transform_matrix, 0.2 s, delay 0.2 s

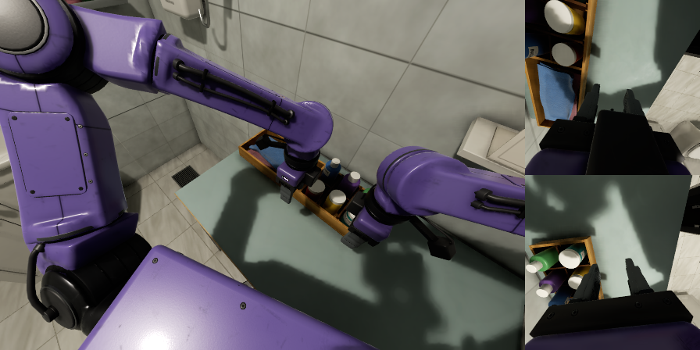R 324 -112 982, 0 0 -100, -95 31 0, 46. L 376 49 982, 0 0 -100, -95 31 0, 45. Base. Head 22 54. Camera 118 28 1390, 54 22 -81, 38 -93 0
right matrix: -0.311 -0.950 -0.002 0.324 -0.950 0.311 -0.001 -0.112 0.001 0.002 -1.000 0.982; gripper: 0.046
left matrix: -0.309 -0.951 0.001 0.376 -0.951 0.309 -0.005 0.049 0.005 -0.002 -1.000 0.982; gripper: 0.045
base: 0.000 0.000 0.000
head: 0.386 0.942

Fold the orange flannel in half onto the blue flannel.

right matrix: -0.311 -0.950 -0.002 0.323 -0.950 0.311 -0.001 -0.112 0.001 0.002 -1.000 0.982
left matrix: -0.309 -0.951 0.001 0.376 -0.951 0.309 -0.005 0.048 0.004 -0.002 -1.000 0.982
base: 0.000 0.000 -0.027
